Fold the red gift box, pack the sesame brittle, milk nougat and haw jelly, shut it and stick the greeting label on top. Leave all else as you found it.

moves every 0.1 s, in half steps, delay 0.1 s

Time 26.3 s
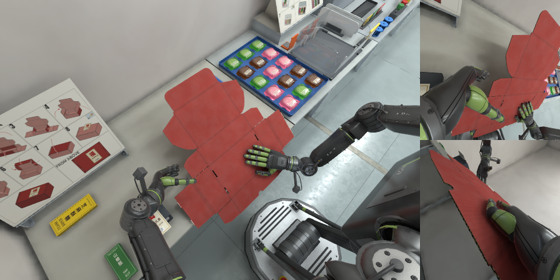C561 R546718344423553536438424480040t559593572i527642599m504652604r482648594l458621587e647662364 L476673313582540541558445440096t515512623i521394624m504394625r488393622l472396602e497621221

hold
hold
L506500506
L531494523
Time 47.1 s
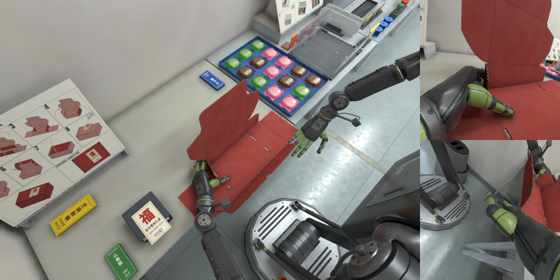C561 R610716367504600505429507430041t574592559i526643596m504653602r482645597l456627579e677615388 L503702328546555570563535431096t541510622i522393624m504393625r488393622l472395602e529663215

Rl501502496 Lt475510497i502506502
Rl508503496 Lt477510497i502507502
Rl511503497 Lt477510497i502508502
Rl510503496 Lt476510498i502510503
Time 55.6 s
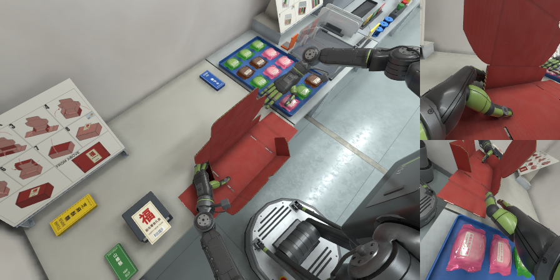C561 R580698411494600495416492446041t574592559i527644596m504653602r482645597l460624584e656623390 L504701328548555569562534429090t537509622i520399626m504409626r488393622l472395602e528663215

R456508490502490498500
R419516476504482496500
R430516453500480500500
R467510440496482506500e484508495
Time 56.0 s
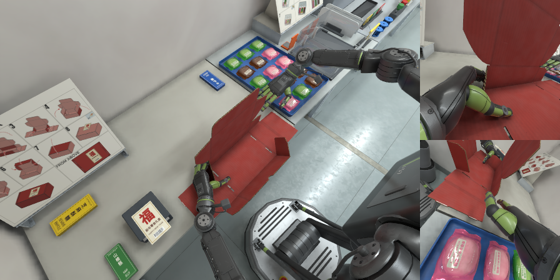C561 R571700409495600496420494441041t574592559i527644596m504653602r482645597l460624584e647625389 L504701327548555569562534429090t537509622i520399626m504409626r488393622l472395602e528663215

R511500438500490502500
R537490438504500496500
R539484434508510490500i500499500
R529480427511516484500i502500500e549448512 L506522502i500501500
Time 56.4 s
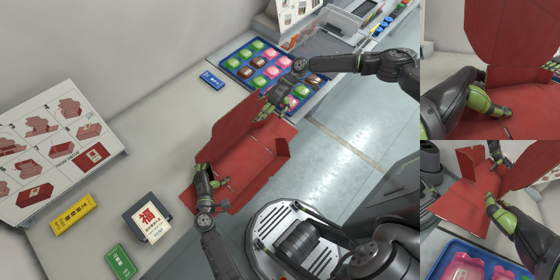C561 R571700395495600496424494435041t574592559i525643597m504653602r482645597l460624584e652624390 L504701328548555568562534429090t537509622i521399626m504409626r488393622l472395602e528663215

R518478425509522484500i504500500e525442511 Li500499500
R509478426509526484500i505501499
R499482432507530486500i505501498
R491484438505532488500i502502498
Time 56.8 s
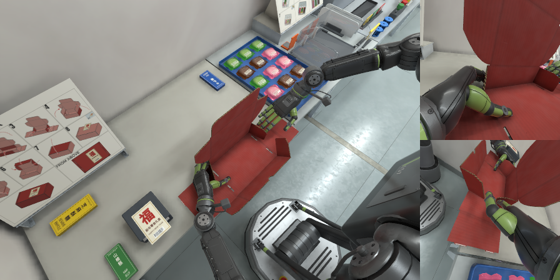C561 R576695380507600504415508449041t574592559i528643597m504653602r482645597l460624584e658612392 L504701328548555568562534429090t537509622i520399626m504409626r488393622l472395602e528662215

R485488441503532488500i498501500m502501499
R479492445502534490500i496500501m503502498
R470496451500534494500m504502497
R468494458500534498500i499500500m503502496
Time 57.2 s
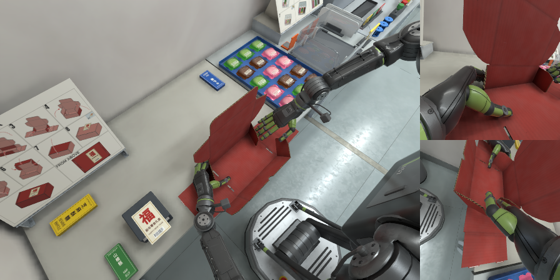C561 R573693367516599505406517472042t574592559i528645596m504653602r482645597l460624584e651604393 L504701328548555568561534429090t537509622i520397625m504409626r488393622l472395602e528662215

R484472465500528502500
R503446474500522508500i500501499m499503497
R535436486499520516500m496502499
R562444495499518524500m494498503
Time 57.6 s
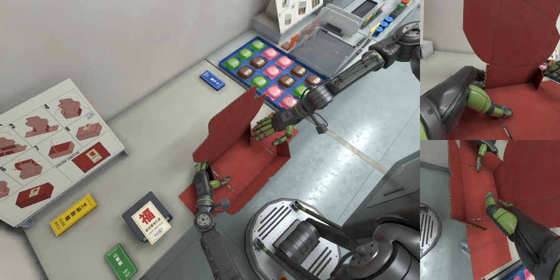C561 R570687359515599501401515492042t574592559i527644597m507655600r482645597l460624584e649605392 L504701328548555568562534429091t537509622i520397625m504409626r488393622l472395602e528662215

R583472514499518526500m498498503
R595504528499518524500
R597526533499518524500m502500500
R591536526501518524500
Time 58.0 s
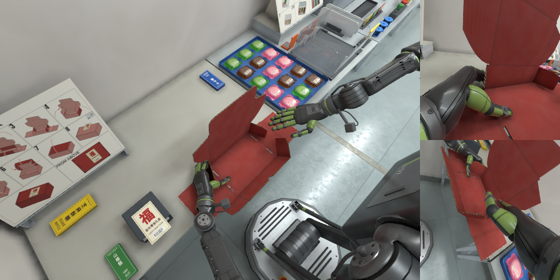C561 R586680360496600501400496506042t574592559i527645595m503654601r482645597l460624584e677608389 L504701328548555568562534429091t537509622i520397625m504409626r488393622l472395602e528662215

R575542516503518522500
R558544507505516518500
R550546504505516516500 L504524502
R548546504503516516500
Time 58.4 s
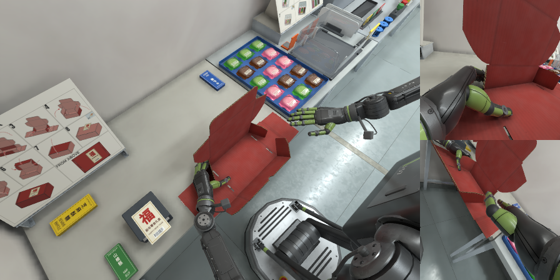C561 R602688364480598504404479519042t574592559i527645595m504654602r482645597l460624584e701613377 L504701327548556568561534429090t537508622i520397625m504409626r488393622l472395602e528662215

R548546504503516518500
R544540504503514516500
R524522501
R504506502
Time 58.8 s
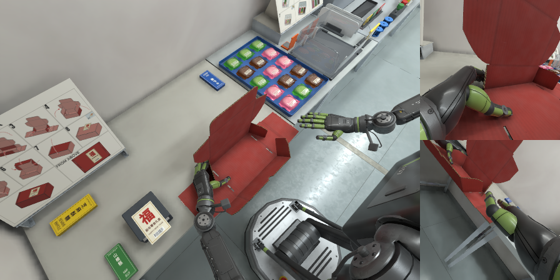C561 R613698364468594510410467529042t574592559i527645595m504654601r482645597l460624584e708615371 L504701327548555568561534429090t537508622i520397625m504409626r488393622l472395602e528662215

R498502502500500500500
hold
hold
hold
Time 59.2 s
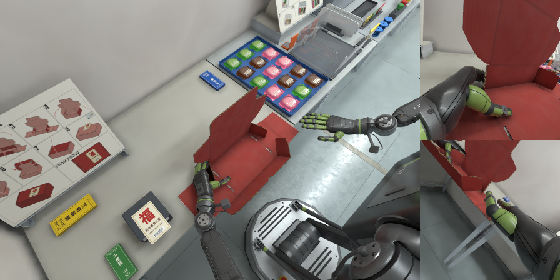C561 R614699364467594510411466530042t574592559i527645595m504654601r482645597l460624584e708615370 L504701327548555568561534429090t537508622i520397625m504409626r488393622l472395602e528662215

hold
R494498504
hold
hold
R498504502502500502500
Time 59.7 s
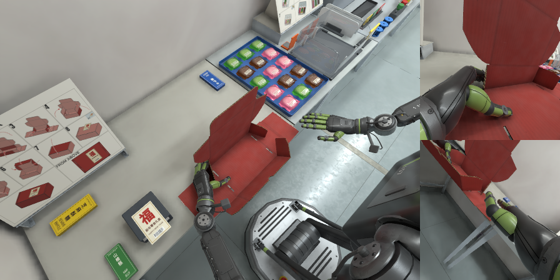C561 R614698364467594510411466530042t574592559i527645595m504654601r482645597l460624584e708615370 L504701327548555568561534429090t537508622i520397625m504409626r488393622l472395602e528662215

R508526500504500510500
R518548497505500518500
R524560495507500522500
R528572493509500526500e489564487
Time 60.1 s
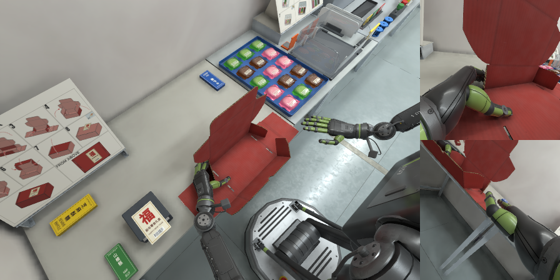C561 R616705364458590514415456529042t574592559i527645595m504654601r482645597l460624584e707618370 L504701327548555568561534429090t537508622i520397625m504409626r488393622l472395602e528662215

R530586491511500531500e479582483
R515596489509500528500e461600482
R486596493507502522500e445604479
R460578498505502514500
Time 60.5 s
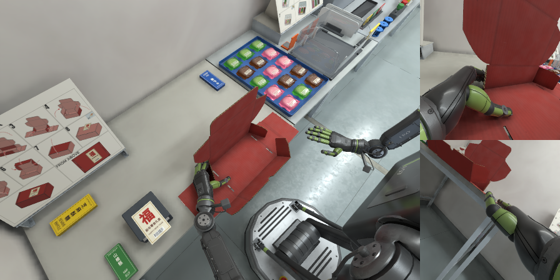C561 R620724362440578519426437525042t574592559i527645595m504654601r482645597l460624584e702635367 L504701327548555568561534429090t537508622i520397625m504409626r488393622l472395602e528662215

R442548505504502506500
R432520509
R432492509
R452464506
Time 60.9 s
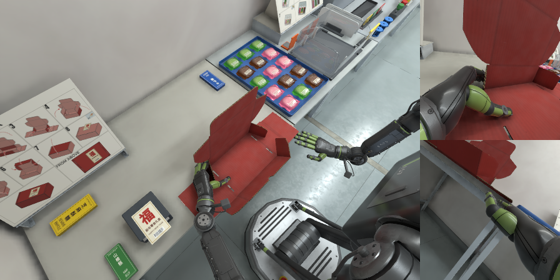C561 R608733363436574522430433524042t574592559i527645595m504654601r482645597l460624584e691650364 L504701327548555568561534429090t537508622i520397625m504409626r488393622l472395602e528662215

R476442505500500500500
R484432505500500502500
R478430507502500504500m500499500
R472428507502500508500i500502496
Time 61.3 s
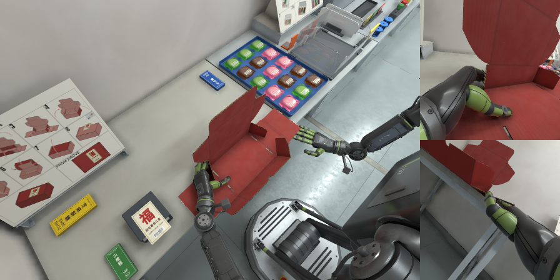C561 R602720364436574522431432524041t574592559i527644597m504654602r482645597l460624584e693645367 L504701327548555568562534429091t537508622i519396625m504409626r488393622l472395602e528662215

R470432507504500510500i500505493 Li501502501
R480456503504500508500i501505493m500501500
R492482500 L508524500
Ri503505493 Li501502501
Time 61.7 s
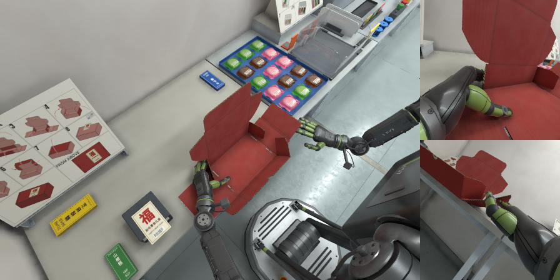C561 R597709364432570524434428523042t574592559i526645596m504654601r482645597l460624584e696641369 L504701328548555568562533429092t537509622i518394624m504409626r488393622l472395602e528662215

hold
Ri504504493
Ri503504493
Ri502504493
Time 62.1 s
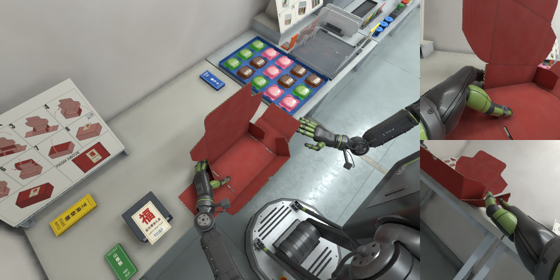C561 R597709364432569524435428523044t574592559i528648591m504654602r482645597l460624584e696641369 L504701327548555568562533429092t537508623i518393624m504409626r488393622l472395602e528662215

R494496502t508490510i497480520m500470520r503469521l504488513
R486480501502502502500t511468530i492437537m500452522r505458524l512478520
R478464503t498441550i492435533m500461516r504475516l510486513
R476458505502504502500t462423554i495452514m500481505r503488506l506494505
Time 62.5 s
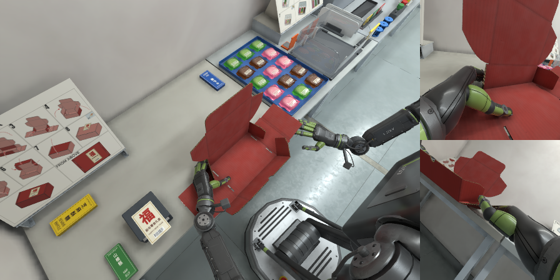C561 R595706364431568525436427523024t584572579i522606624m504616623r486612619l468608600e696641369 L504701327548555568562533429092t537508623i518393624m504409626r488393622l472395602e528662215

R474456505504504502500t434430536i499505499m500494502l502499501
R474454503504504502500t440453513i501524496m500496501
R474456501504504502500t467478499i502524495r500499500e494494510
R470460497504506502500t489491498i501512497
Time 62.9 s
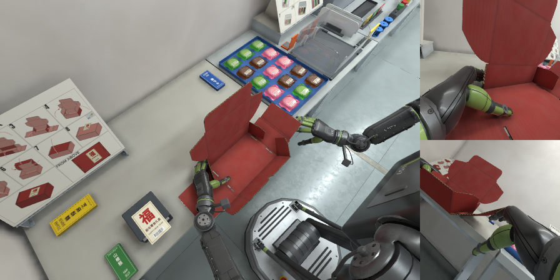C561 R590696365431567529437425523093t521493625i520598627m504604626r488607622l471603603e696639369 L504701327548555568562533429092t537508623i518393624m504409626r488393622l472395602e528662215

R467462488504510504500t497497499
R465468478504514504500i501505498m500502499
R465474470504518504500i501504499
R466478466504522502500i501504499m500502500
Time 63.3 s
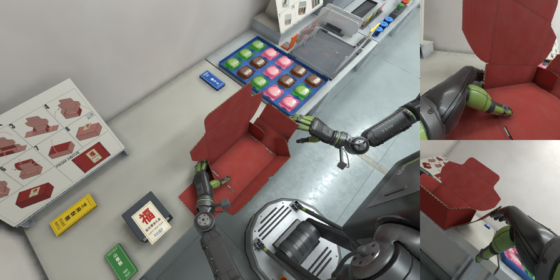C561 R583688362432564537442423526096t515488623i521604625m504605625r488607621l473601604e693643370 L504701327548555568562533429092t537508623i518393624m504409626r488393622l472395602e528662215

R470482461504524500500i501504499
R472482457502526496500
R476486455500528494500
R476486453498528492500e440566449
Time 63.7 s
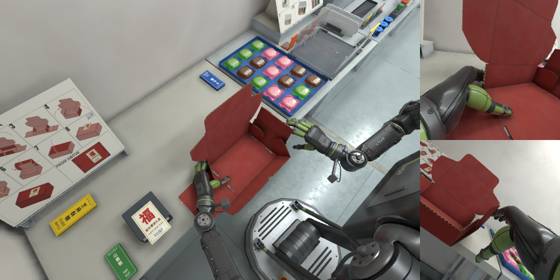C561 R577684354441563550447423535096t515488623i521607624m504606625r488607621l473601604e684656363 L504701327548555568562534429092t537508623i518393624m504409626r488393622l472395602e528662215

R480488453496528494500i501500500e439560445
R486492459490522504500
R492496468483516513500i501499500
R493498478479510521500
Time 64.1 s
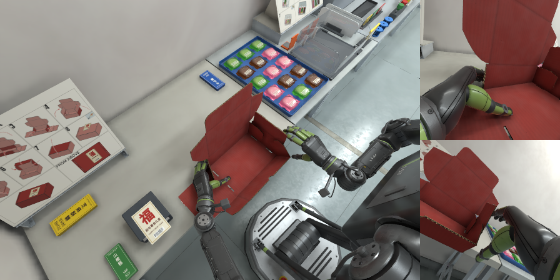C561 R574681344451567556455425549096t515488623i521608623m504606625r488607621l473601604e672669352 L504701327548555568562534429091t537508623i518393624m504409626r488393622l472395602e528662215

R493500484477504525500i501499501
R490500490477502527500
R486498491479500527500i500499501
R484498491479498527500i500498500e496504496
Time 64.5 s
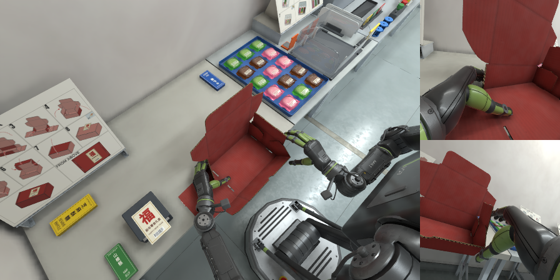C561 R572681340440565547471428563096t515488623i522607624m504606625r488607621l473601604e671672346 L504701327548555568562534429091t537508623i518393624m504409626r488393622l472395602e528662215

R486498493479500523500e494502498
R490498498487500513500e496502498
hold
Ri501503499
